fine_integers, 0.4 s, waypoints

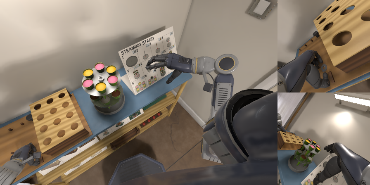R 409 -230 313, 35 45 -82, 50 65 57, 96, tips 15 -12 123, 21 106 124, 4 106 125, -13 107 122, -28 104 102. L 357 437 4, 0 0 -100, -96 -28 0, 22, tips 17 -21 106, 17 -73 107, 7 -43 75, -10 -40 66, -22 -39 59. Base. Camera 97 -23 734, 51 -19 -84, -34 -94 0
40944,-22978,31337,9133,26729,8414,9600,1494,-1204,12306,2110,10566,12424,396,10634,12532,-1254,10670,12162,-2815,10437,10222,35699,43715,389,-25137,18841,-14,2176,1655,-2135,10609,1658,-7289,10729,657,-4334,7465,-992,-4005,6617,-2156,-3900,5917,0,0,0

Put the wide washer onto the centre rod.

40948,-22962,31341,9134,26727,8423,9600,1492,-1200,12307,2112,10562,12425,393,10631,12533,-1256,10666,12164,-2816,10434,10224,35690,43696,283,-25145,18852,11,1347,1753,-2622,10611,1778,-6558,10769,658,-4336,7476,-994,-4010,6645,-2106,-3877,5994,-2,-2,0
